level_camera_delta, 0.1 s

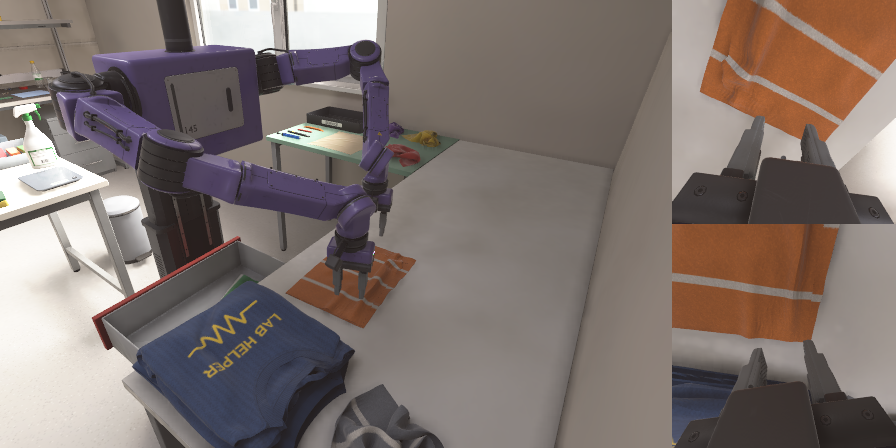R 33 553 654, 0 100 0, 97 0 -24, 44. L 105 549 909, 0 100 0, -96 0 26, 44. Base. Camera 1416, 0 50 86, 100 0 0

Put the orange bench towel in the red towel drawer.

R506500496499480499500 L466499495500481500500 B500500500
